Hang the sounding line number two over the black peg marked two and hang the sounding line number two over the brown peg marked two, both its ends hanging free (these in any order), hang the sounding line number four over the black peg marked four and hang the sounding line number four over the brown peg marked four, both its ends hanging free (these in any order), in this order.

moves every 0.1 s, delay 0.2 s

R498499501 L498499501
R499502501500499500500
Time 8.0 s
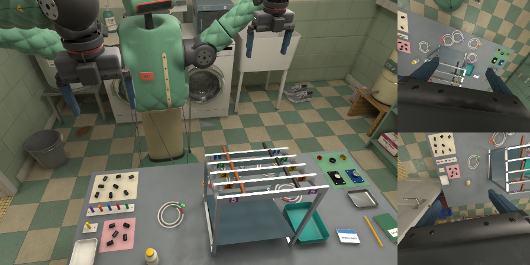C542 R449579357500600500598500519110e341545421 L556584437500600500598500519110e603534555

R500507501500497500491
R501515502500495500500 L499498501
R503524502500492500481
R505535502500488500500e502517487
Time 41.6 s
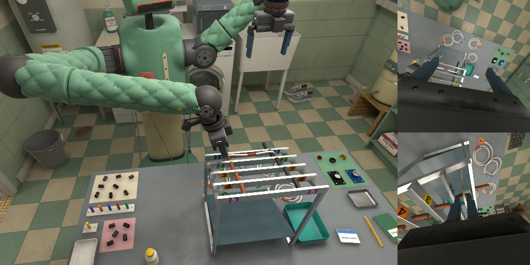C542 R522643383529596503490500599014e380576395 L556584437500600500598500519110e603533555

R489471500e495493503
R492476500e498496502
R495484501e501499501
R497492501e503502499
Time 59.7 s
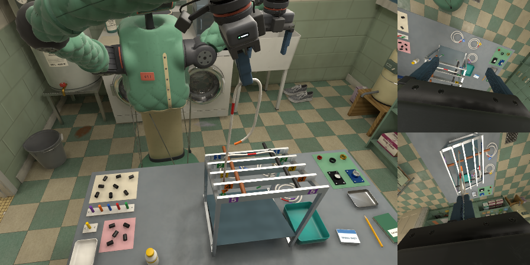C542 R525563356530595503490500599004e401550409 L556584437500600500598500519110e603533555

R512524504e515514493
R517521504e520514495
R520516505e526512497
R524510505e532511500
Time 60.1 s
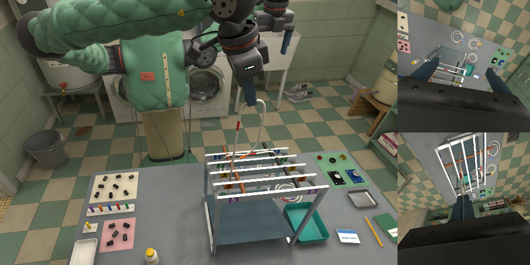C542 R530576357530595503490500599004e401555406 L556583437500600500598500519110e603533555

R527505505e537510502
R530502505e541510504
R531500505e544510507
R531499505e546510509
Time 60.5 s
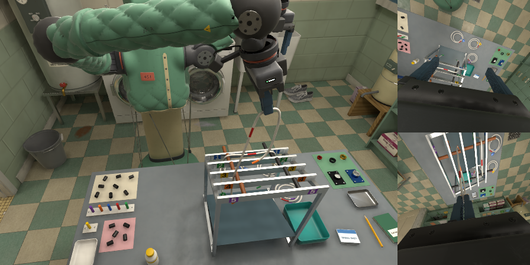C542 R541581358530595503490500599004e411558406 L556584437500600500598500519110e603533555

R532498505e548511511
R532498505e549512513
R531499505e550513515
R529499505e550515517
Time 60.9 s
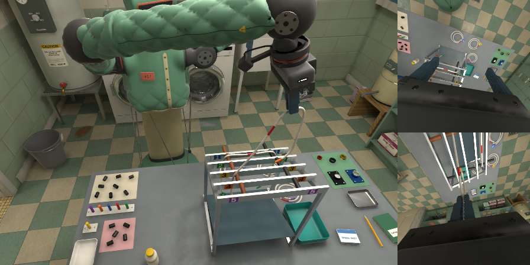C542 R556582360530595503490500599004e428560410 L556583437500600500598500519110e602533555

R526500505e548516518
R521500504e543515517
R516499504e539514516
R509498503
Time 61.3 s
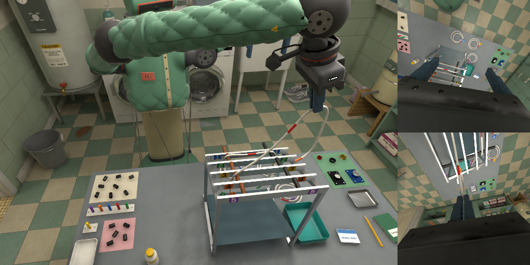C542 R570582361530595503490500599004e444563416 L556584437500600500598500519110e602533555

R504499503
hold
hold
hold
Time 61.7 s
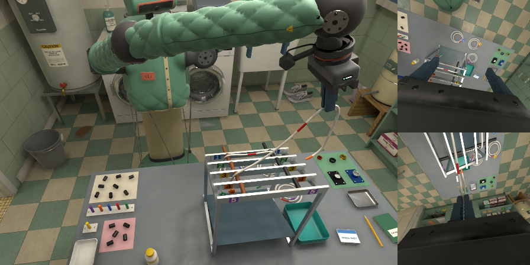C542 R576582362530595503490500599004e452564420 L556584437500600500598500519110e602533555

hold
hold
hold
hold
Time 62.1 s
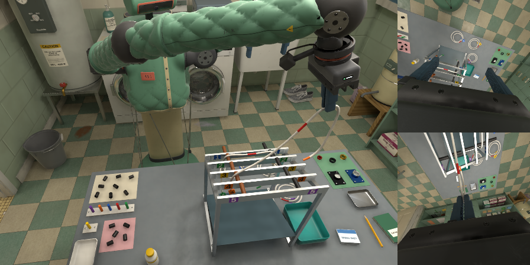C542 R576582362530595503490500599004e452564420 L556584437500600500598500519110e602533555

hold
hold
hold
hold
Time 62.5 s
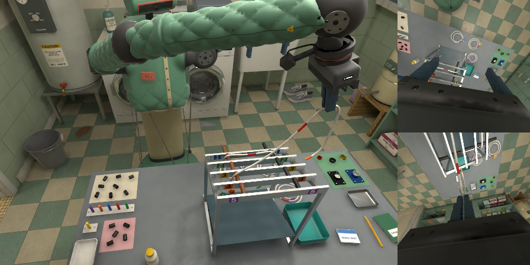C542 R576582362530595503490500599004e452564420 L556584437500600500598500519110e602533555

hold
hold
hold
hold
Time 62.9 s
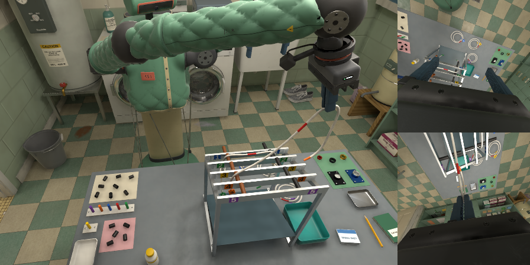C542 R576582362530595503490500599004e452564420 L556584437500600500598500519110e602533555

hold
hold
hold
hold
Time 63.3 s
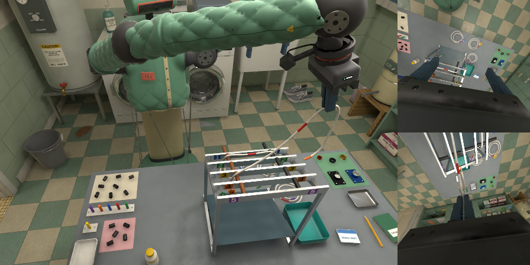C542 R576582362530595503490500599004e452564420 L556584437500600500598500519110e602533555

hold
hold
hold
hold
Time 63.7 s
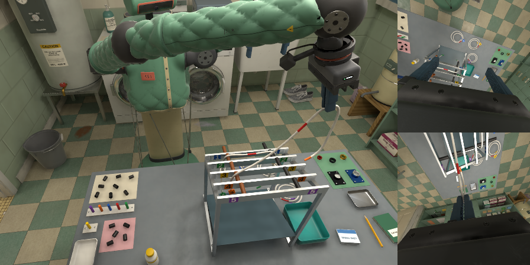C542 R576582362530595503490500599004e452564420 L556584437500600500598500519110e602533555

hold
hold
hold
hold
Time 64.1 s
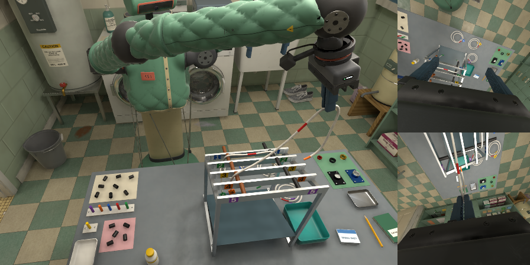C542 R576582362530595503490500599004e452564420 L556584437500600500598500519110e602533555

hold
hold
hold
hold
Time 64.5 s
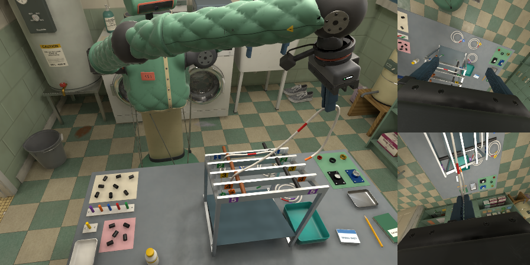C542 R576582362530595503490500599004e452564420 L556584437500600500598500519110e602533555

hold
hold
hold
R498500501
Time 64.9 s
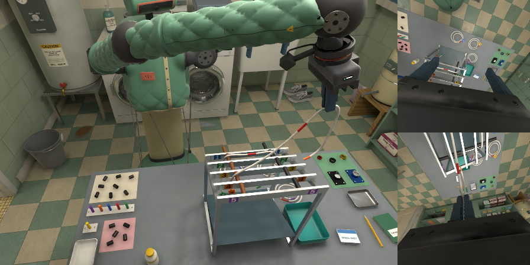C542 R576582362530595503490500599004e452564420 L556584437500600500598500519110e602533555

R497502501
R496505502
R495507501
R495510501
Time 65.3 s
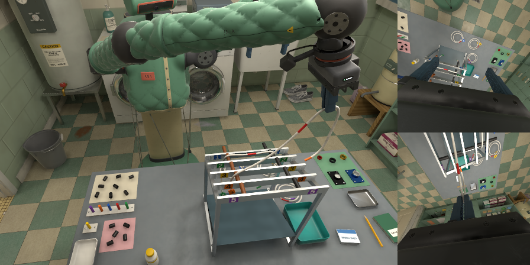C542 R576583362530595503490500599004e452565419 L556584437500600500598500519110e602533555

R495513501
R495515501
R495516501e504512496
R495519501e502512495
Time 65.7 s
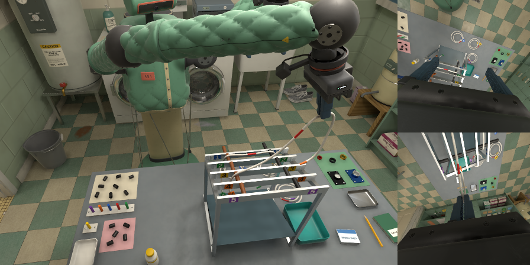C542 R575588362530595503490500599004e448566416 L556584437500600500598500519110e602533555

R493520502e500513493
R491520501e497514491
R489519500e496514491
R488520500e495513491
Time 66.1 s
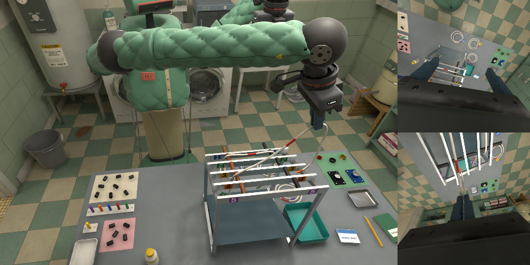C542 R573597362530595503490500599004e442568412 L556584437500600500598500519110e602533555

R488523499e495514491
R492527500e499518491
R495529501e502519492
R499531501e506521493
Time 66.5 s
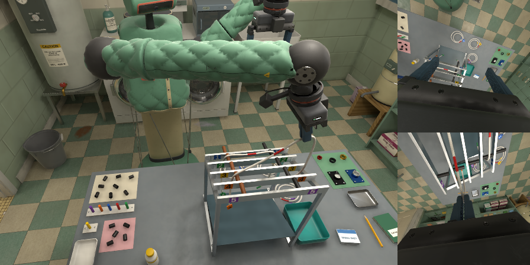C542 R569607361530595503490500599004e435570407 L556583437500600500598500519110e602533555

R501534501500499500500e508523494
R501532501e509523495
R500529501e509521495
R499523501e507518497
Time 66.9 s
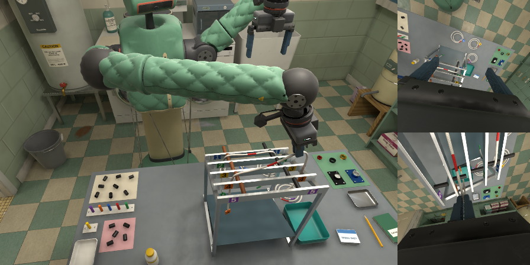C542 R569622361530595503489500599004e433577403 L556584437500600500598500519110e602533555

R499517501e509516498
R498510501e509514499
R498504501e509511500
R499501501e510509501
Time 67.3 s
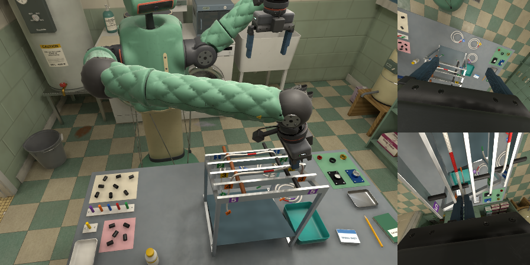C542 R569633361530595503489500599004e432581401 L556584437500600500598500519110e602533555

hold
hold
hold
R498498501
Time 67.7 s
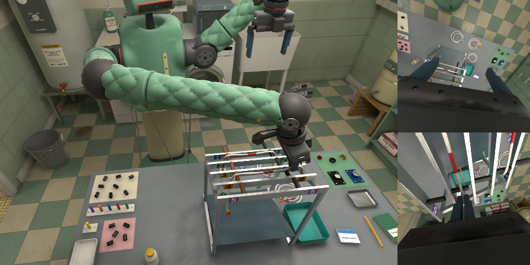C542 R570635361530595503489500599004e433582401 L556583437500600500598500519110e602533555

hold
R498497501
hold
hold
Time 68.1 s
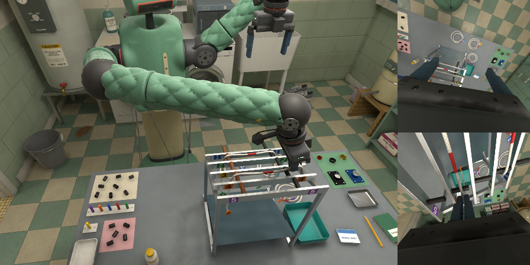C542 R569635361530595503489500599004e432582401 L556584437500600500598500519110e602533555

hold
hold
hold
hold
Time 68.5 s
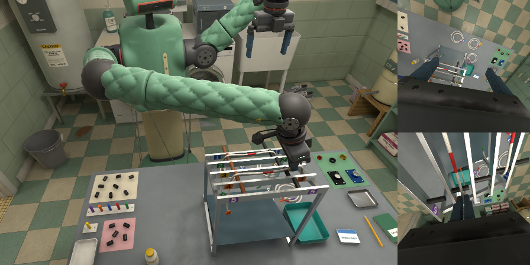C542 R569635361530595503489500599004e432582401 L556584437500600500598500519110e602533555

hold
hold
hold
hold
